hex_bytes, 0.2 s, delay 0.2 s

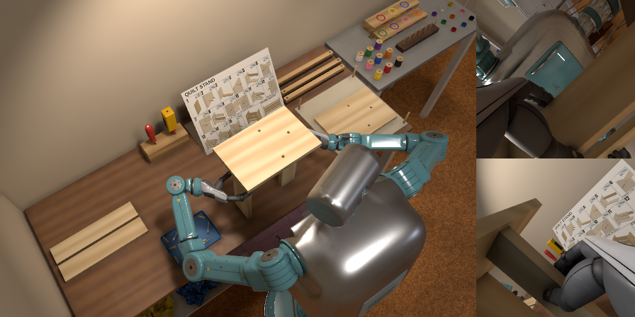R 172 1339 836, -82 -1 -57, -57 2 82, 12, tips 12 33 124, 21 59 125, 3 60 125. L -18 1342 700, 82 0 58, -58 1 82, 84, tips 17 1 125, 20 -97 126, 5 -97 125. Base. Camera 2397, -2 86 51, 100 2 0

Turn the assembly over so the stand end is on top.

800800800800800800FFF80781E7DC8017F47F68008008008058047FE80080080047F800800800800800800800800800800800800
